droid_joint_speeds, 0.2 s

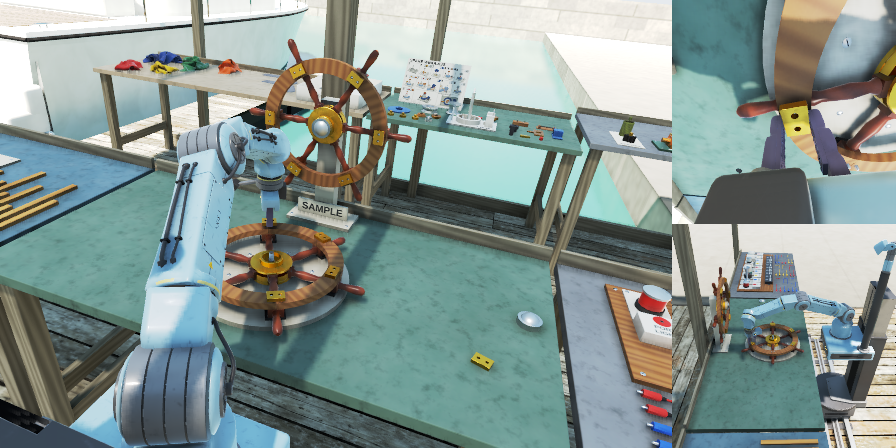R joints -27 60 -24 56 0 80 43, 706 202 79, 0 1 -100, -87 -50 0, 25. Torso joints 525. Base. Camera -251 -288 651, 84 26 -48, 34 -94 8

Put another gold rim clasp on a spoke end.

[0.00, -0.05, -0.01, 0.00, -0.03, 0.06, -0.02, 1.00, 0.000, 0.000, 0.000, 0.00]
